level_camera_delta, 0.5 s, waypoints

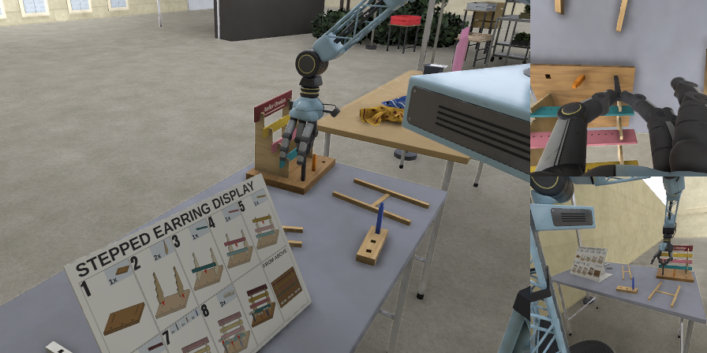R 138 522 1279, -3 100 -6, -51 -7 -86, 2, tips 0 -14 175, 30 95 176, 0 11 177, -30 94 176. Base. Camera 662, 1 44 90, 100 -1 0

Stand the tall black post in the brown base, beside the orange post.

R500500500500500500521t500489501i500518490m500511500r500519490 B500500500
